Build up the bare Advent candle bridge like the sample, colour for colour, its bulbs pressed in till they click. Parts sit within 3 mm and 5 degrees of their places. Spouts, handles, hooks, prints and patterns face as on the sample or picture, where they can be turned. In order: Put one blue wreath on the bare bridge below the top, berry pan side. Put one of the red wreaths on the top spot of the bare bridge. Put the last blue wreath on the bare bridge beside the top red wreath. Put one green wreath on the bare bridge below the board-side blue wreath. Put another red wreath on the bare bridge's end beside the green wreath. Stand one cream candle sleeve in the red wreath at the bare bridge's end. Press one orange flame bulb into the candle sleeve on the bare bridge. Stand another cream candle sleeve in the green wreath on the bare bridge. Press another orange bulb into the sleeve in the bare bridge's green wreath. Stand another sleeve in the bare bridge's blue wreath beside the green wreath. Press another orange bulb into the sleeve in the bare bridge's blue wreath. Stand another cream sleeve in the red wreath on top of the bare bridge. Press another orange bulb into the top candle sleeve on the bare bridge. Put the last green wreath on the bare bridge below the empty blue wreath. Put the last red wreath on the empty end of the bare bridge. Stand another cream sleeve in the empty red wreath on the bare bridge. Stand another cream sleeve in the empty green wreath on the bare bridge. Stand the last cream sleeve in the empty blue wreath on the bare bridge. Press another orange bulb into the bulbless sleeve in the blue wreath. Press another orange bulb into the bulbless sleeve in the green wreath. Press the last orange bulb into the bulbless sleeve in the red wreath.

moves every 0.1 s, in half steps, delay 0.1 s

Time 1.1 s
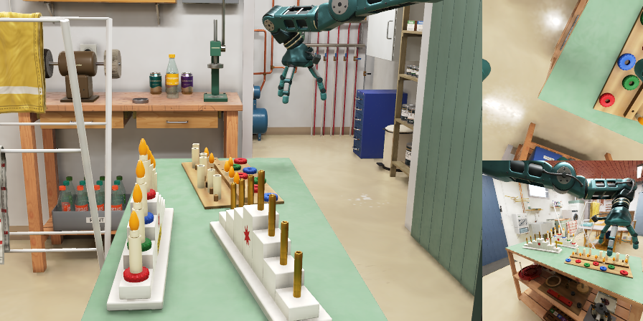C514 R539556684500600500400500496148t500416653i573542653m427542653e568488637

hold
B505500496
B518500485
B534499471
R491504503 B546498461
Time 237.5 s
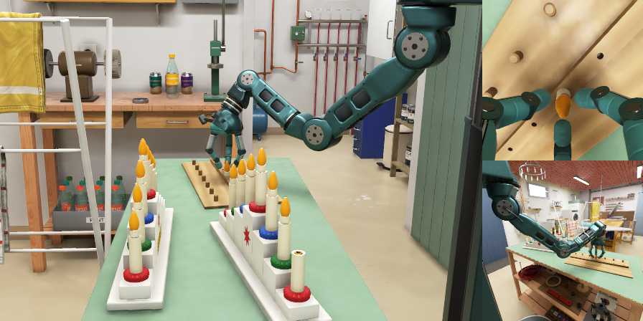C514 R486602645500600500591500541028t500478652i519511653m480512652e552572618

R500514500t500505500i495497500m504498500
R500504500t500505500i495497500m504498500
Rt500505500i495497500m504498500
Rt500505500i495497500m504498500
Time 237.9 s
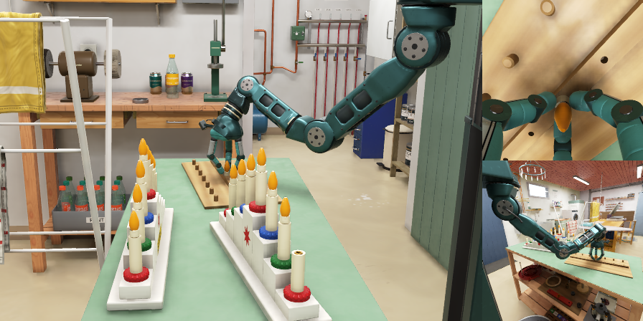C514 R486605645500600500591500541016t500485652i514508653m484509652e553573617

Rt500499500i499499500m504498500
R500496500t500505498i493496496m506496497
R500478496t500514492i482490488m517490489
R496454490t500522487i473484479m525485481
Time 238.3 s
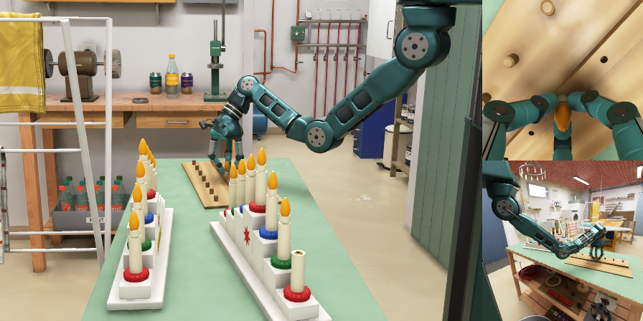C514 R486605645500600500591500541012t500486653i512507653m487508653e553573617

R489436466500496500500t500517490i478487485m520488486
R481430442500492498500t500515492i480488487m518489488
R476434419500490498500
R476442409500488500500
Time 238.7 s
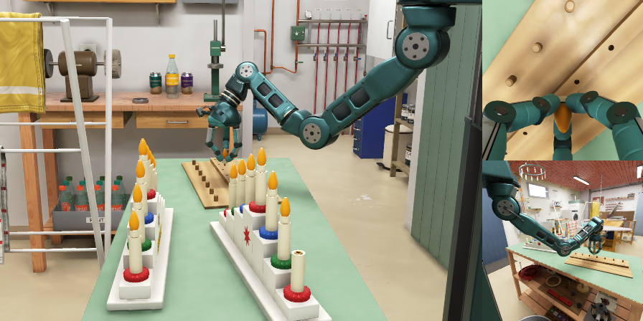C514 R484593638500600500590500544009t500488652i511506652m488507652e548569616

R476450403500488500500
R476456401500488500500
R478460399500486500500
R481462397498486500500
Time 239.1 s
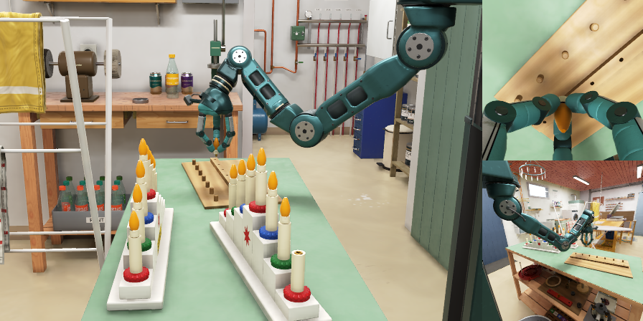C514 R478580615500600501585500552009t500488652i511506652m488507652e539566605

R485464396498486500500
R487466396500486500500
R489468396500484500500
R493470394498484500500
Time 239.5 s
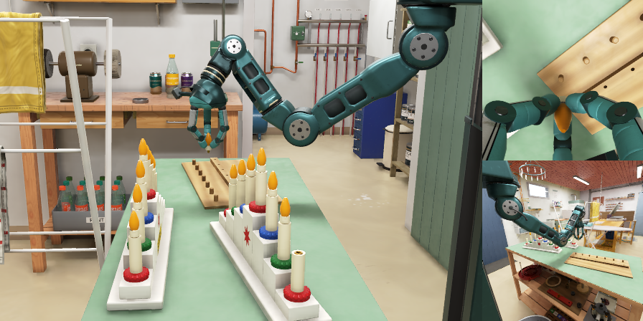C514 R475573593500600501579500561009t500488652i511506652m488507652e534562594

R495472392498484500500
R497474392500486500500
R501474392500486500500
R507476392498484500500
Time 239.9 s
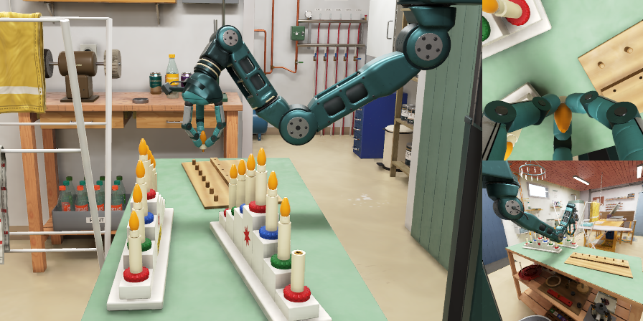C514 R474567570500600500572500570009t500488652i511506652m488507652e530558581

R509478392498484500500
R513480392500484500500
R517480392500484500500
R519482392500484500500
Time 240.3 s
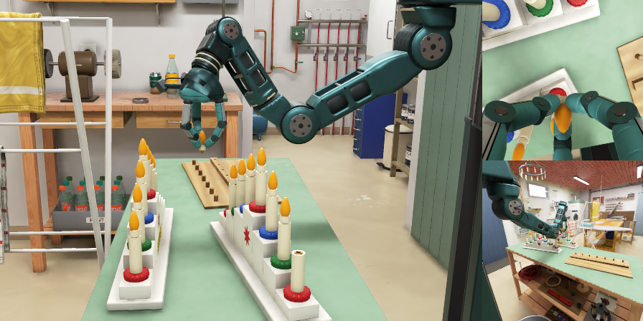C514 R476563550500600500564500577009t500488652i511506652m488507652e530555570

R523484393500484500500
R527486393498484500500
R531488395498484500500
R535488397500484500500
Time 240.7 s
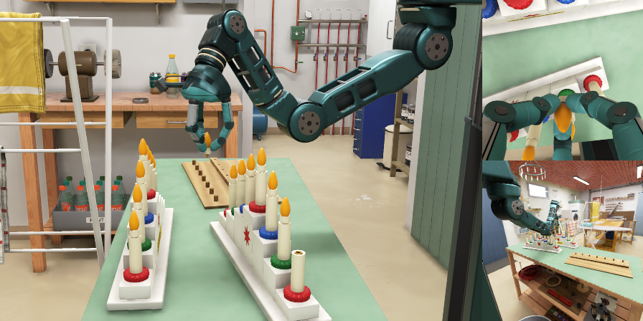C514 R481559524500600500553500585009t500488652i511506652m488507652e532551553

R539490397500484500500
R543494397498484500500
R546496399498484500500
R548498401500484500500
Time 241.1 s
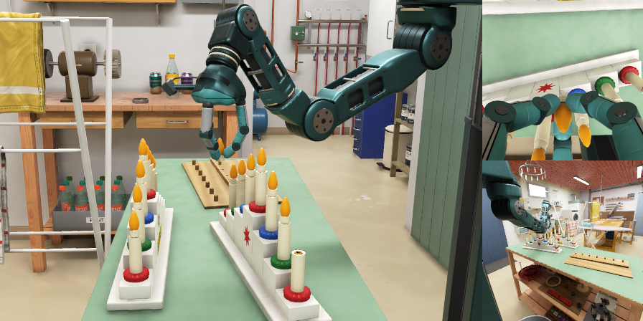C514 R489558505500600500544500590009t500488652i511506652m488507652e535548543

R552502403500484500500i481487487
R554504405498484502500i481487487
R556510407498484502500i481487487
R560514409500484500500i481487487
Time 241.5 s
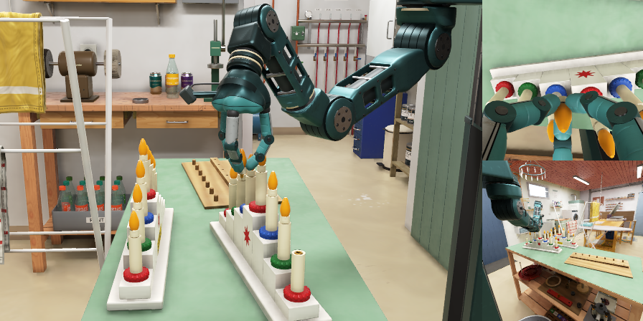C514 R500558484500600500533500594009t500488652i511506652m488507652e542545532

R562522411500484500500i481487487
R562530415498486500500i481487487
R558544423498488500500i481487487
R552554435498488500500t500516491i479486485m520488487
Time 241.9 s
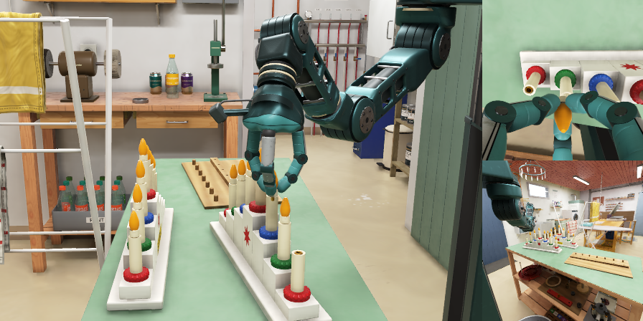C514 R513563465500600500522500598009t500488652i511506652m488507652e551544522

R535558459500492500500i479486485
R518552480500496500500t500518489i477485483m522487484
R506532494t500515492i481487487m518489488
Ri481487487
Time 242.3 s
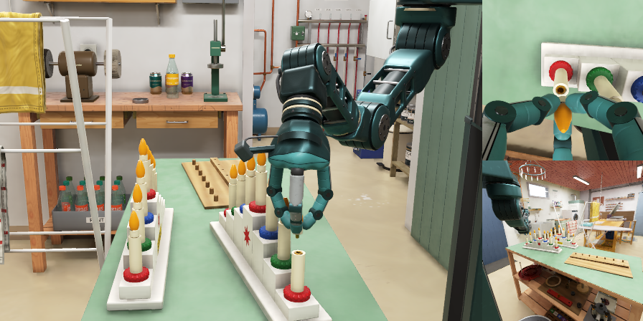C514 R521575455500600501516499599009t500488652i511506652m488507652e557548520

Ri481487487
Ri481487487
R500500500i481487487
R502506500i481487487
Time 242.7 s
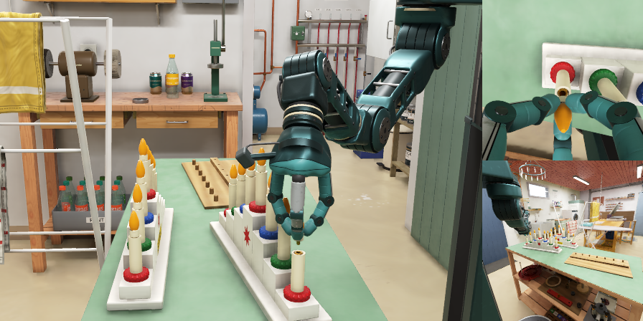C514 R521575455500600500516500599009t500488652i511506652m488507652e557548520

R504514500502500502500i481487487
R502518500i481487487
R502520500i481487487
R500522502i481487487
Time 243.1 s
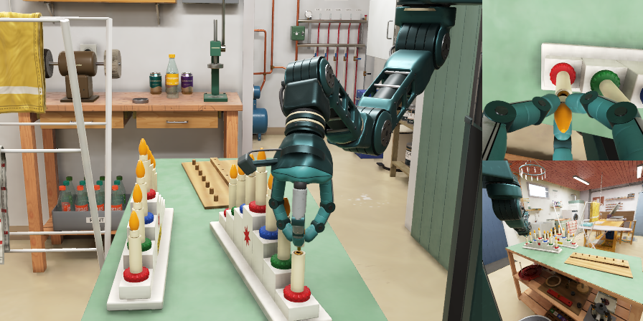C514 R521578455499600501516499599009t500488652i511506652m488507652e558550520

R500526502i481487487
R500532500i481487487
R500542500t500516491i480486486m520488487
R500544500t500518490i477484483m522487485
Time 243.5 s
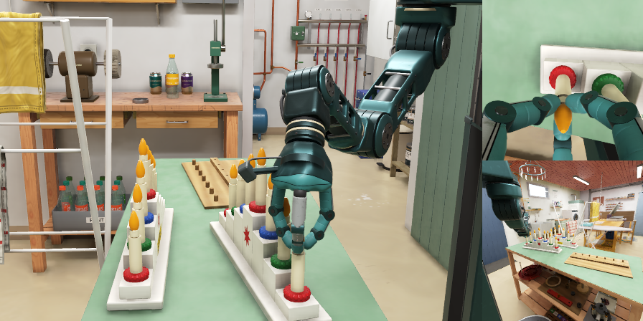C514 R521581455498600500516501599009t500488651i511506652m488507651e559552521

R500540500t500520488i474485480m525486482
R500532500t500521487i473484479m526485481
R500520500
R500510500
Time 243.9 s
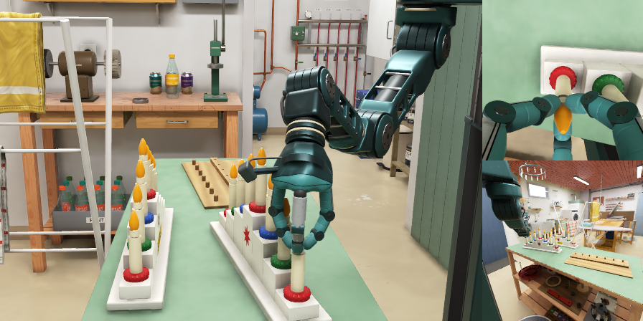C514 R521581455498600499516501599008t500489651i510506651m488507651e559552521

R500502500
R500500500
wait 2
Rt500511494i485491491m514492492
R502498500t500501500i499500500m501500500
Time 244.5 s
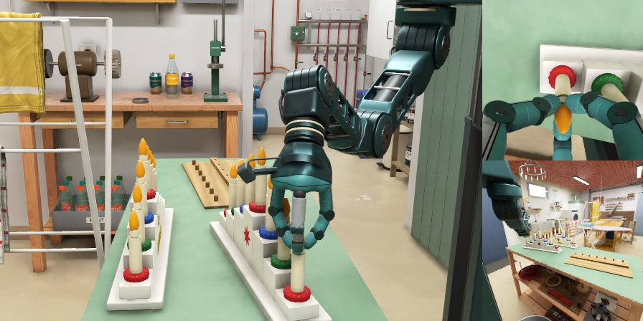C514 R521581455499600501516499599009t500488651i511506652m488507651e559551521

Rt500499500i501500500m499500500
R500492500t500499499i501501499m499501499
R500470498t500498499i501501499m499501499
R498444496t500498499i501501499m498501499
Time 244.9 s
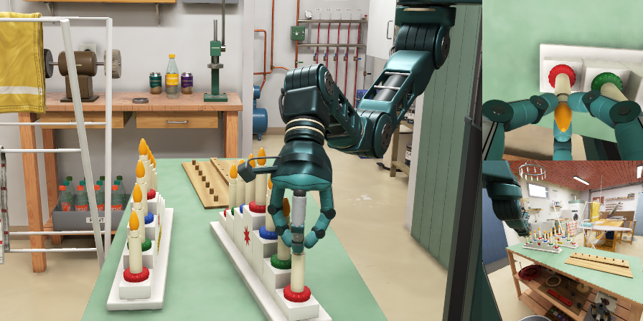C514 R521580455499600501516499599014t500485652i513508652m486508652e559551520

R492414488t500491500i508504500m493504500
R486400482t500486501i513507500m487507501
R483398474t500482501i516509501m484509501
R481410470t500485501i514508501m487508501
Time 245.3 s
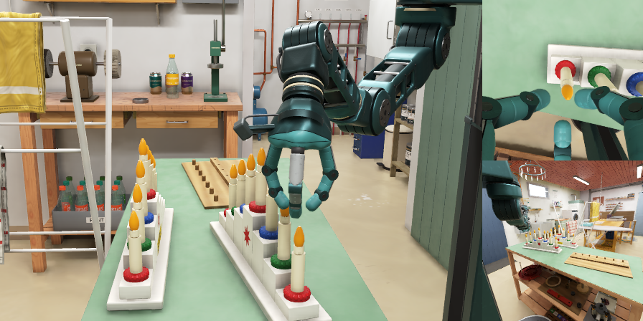C514 R519562452499600501516499599036t500474652i522513652m477513652e556539516

R483438472m493504500
R488466480m497502500
R494488490
hold
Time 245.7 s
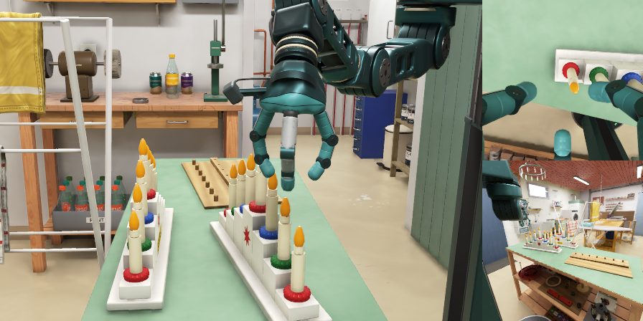C514 R516550446499600501516499599059t500462653i533519653m467519652e554520513

R498502500
hold
hold
hold
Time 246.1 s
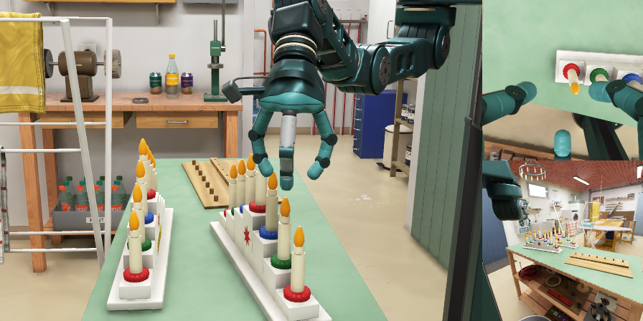C514 R516550446499600501516499599060t500462653i533519653m467519652e554519513

hold
hold
hold
hold
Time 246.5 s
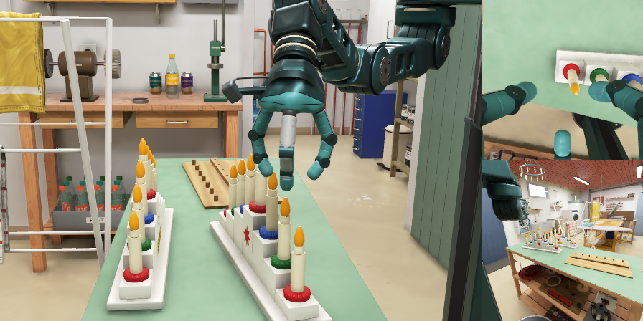C514 R516550446499600501516499599060t500462653i533519653m467519652e554519513

hold
hold
hold
hold
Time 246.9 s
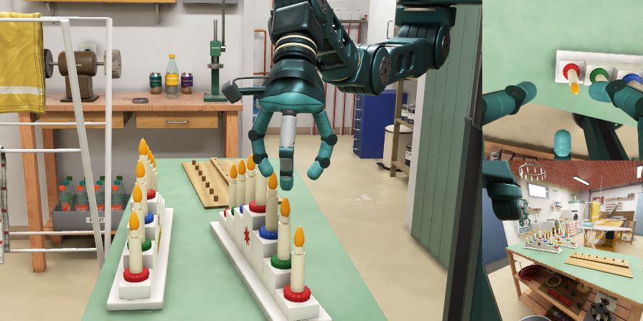C514 R516550446499600501516499599060t500462653i533519653m467519652e554519513

done
